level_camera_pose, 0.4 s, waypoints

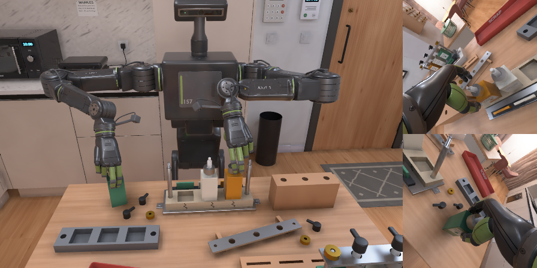R -280 569 758, -13 99 -2, 40 3 -92, 44, tips 15 17 124, 24 75 125, 6 75 125, -10 43 56, -22 41 51. L 106 500 754, 16 99 1, -8 0 100, 65, tips 15 -7 124, 24 -87 125, 6 -87 125, -10 -40 66, -21 -39 60. Base. Camera 664, 0 47 88, 100 0 0
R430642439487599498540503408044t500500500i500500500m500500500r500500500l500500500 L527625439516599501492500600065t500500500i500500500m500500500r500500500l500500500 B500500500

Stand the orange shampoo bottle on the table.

R430642439487599498540503408029t502522496i499488498m500490497l501499500 L527636439515599501492500600050t500492500i500508500m500508500
